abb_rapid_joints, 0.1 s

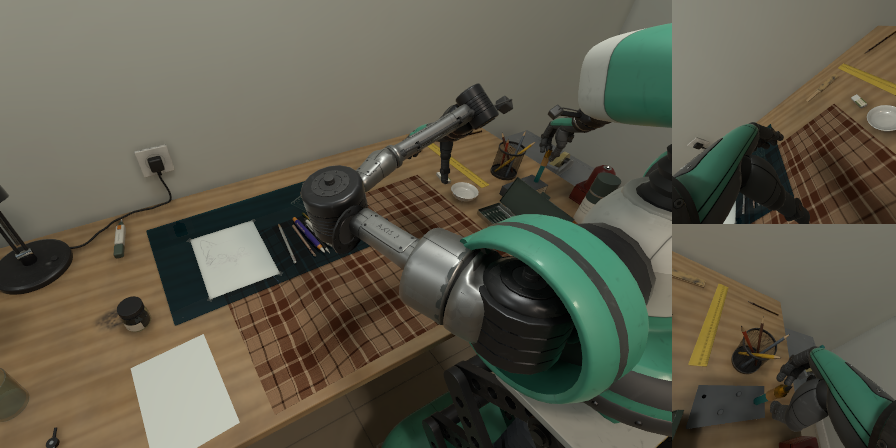R joints 4 109 -18 109 63 -41 69, 481 -494 136, 1 0 -100, 87 -49 0, 29, tips 15 25 124, 23 68 125, 6 69 125, -10 41 66, -22 39 60. L joints 90 19 -77 106 48 -97 79, 495 -43 227, 0 0 -100, -100 0 0, 96, tips 15 12 123, 21 -106 124, 4 -106 125, -13 -107 122, -28 -104 102. Torso joints 223. Base. Camera -58 508 738, 64 -35 -68, -47 -88 1
T_ROB_R: MoveAbsJ [4.0,108.8,-17.7,109.3,62.9,-41.4,68.7], vmax, fine, tool0;
T_ROB_R: g_MoveTo 28.5;
T_ROB_R: Set_thumb [15.1,25.0,124.0];
T_ROB_R: Set_index [23.3,68.2,125.1];
T_ROB_R: Set_middle [6.1,68.9,125.4];
T_ROB_R: Set_ring [-10.2,40.7,65.5];
T_ROB_R: Set_little [-21.6,39.4,59.5];
T_ROB_L: MoveAbsJ [90.2,19.1,-76.8,106.0,48.1,-97.1,79.1], vmax, fine, tool0;
T_ROB_L: g_MoveTo 96.0;
T_ROB_L: Set_thumb [15.1,12.0,123.1];
T_ROB_L: Set_index [21.1,-105.7,124.2];
T_ROB_L: Set_middle [4.0,-106.2,125.3];
T_ROB_L: Set_ring [-12.5,-106.9,121.6];
T_ROB_L: Set_little [-28.1,-104.4,102.2];
Set_torso [223.1];
Set_base [0.0,0.0,0.0];

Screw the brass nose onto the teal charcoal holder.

T_ROB_R: MoveAbsJ [7.0,111.7,-24.1,106.0,79.6,-27.5,40.5], vmax, fine, tool0;
T_ROB_R: Set_thumb [15.2,24.9,124.0];
T_ROB_R: Set_index [23.3,68.3,125.1];
T_ROB_R: Set_ring [-10.3,40.7,65.7];
T_ROB_R: Set_little [-21.5,39.6,59.1];
T_ROB_L: MoveAbsJ [90.3,19.0,-76.7,106.0,48.1,-97.2,79.1], vmax, fine, tool0;
Set_base [0.0,-0.1,0.0];
